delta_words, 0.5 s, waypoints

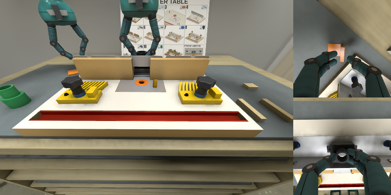R -15 79 322, 1 100 0, 100 -1 3, 22, tips 0 -21 145, 12 19 146, -12 16 146. L -273 97 399, 1 100 0, 83 -1 55, 24, tips 0 21 145, 12 -20 147, -12 -20 147. Base. Head 0 38. Camera 179, 0 62 79, 100 0 0

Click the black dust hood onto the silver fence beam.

R down 13 close 15t500529486i500475489m500478490 L open 1t500501500i500500500m500500499 B500500500
